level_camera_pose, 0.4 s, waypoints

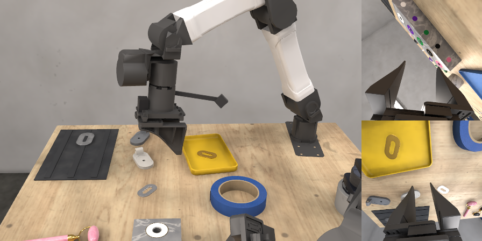R -8 442 808, -9 99 -9, 22 -7 -97, 39. L 53 386 355, -84 42 33, 2 64 -77, 75. Camera 504, 0 42 91, 100 0 0
R498611452491599491522493403039 L513596339416542533502564423075

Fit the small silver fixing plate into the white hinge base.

R485611440487598484563495422039
